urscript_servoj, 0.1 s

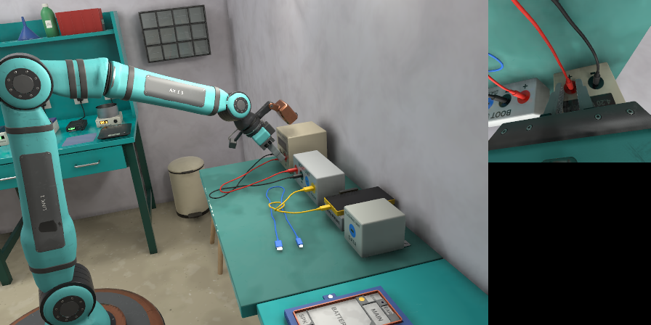R joints -15 1 112 -16 34 26, 752 148 57, 58 0 -82, 1 100 0, 24. Camera 430 -987 529, 16 91 -38, 97 -22 -10
servoj([-0.2601, 0.0186, 1.9524, -0.2816, 0.5860, 0.4535])
rq_move(199)

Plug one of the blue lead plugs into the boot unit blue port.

servoj([-0.2597, 0.0190, 1.9516, -0.2796, 0.5898, 0.4512])
